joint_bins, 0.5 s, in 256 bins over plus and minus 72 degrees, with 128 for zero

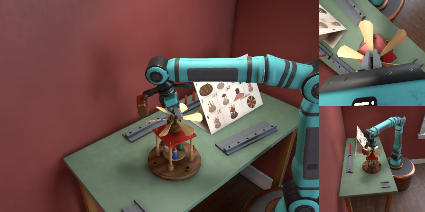R joints -38 2 91 -5 107 -12, 502 321 256, -23 -28 -93, -76 65 0, 8. Camera -178 1022 961, 63 -55 -56, -68 -74 -4

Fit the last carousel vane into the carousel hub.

128 128 128 128 128 128 42
